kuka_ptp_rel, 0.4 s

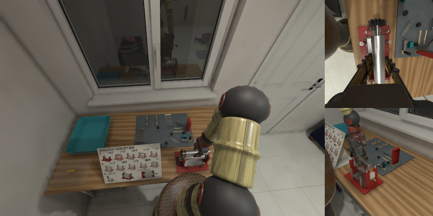R joints 48 -7 63 110 31 10 -146, 288 -247 178, 13 -2 -99, 92 -37 13, 38. Torso joints 378. Base. Camera 45 152 1089, 60 -31 -74, -46 -89 0

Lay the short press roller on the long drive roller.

PTP_REL {A1 1.13, A2 -0.77, A3 5.78, A4 -5.03, A5 3.45, A6 1.34, A7 -4.35}
GRIP(29.3)
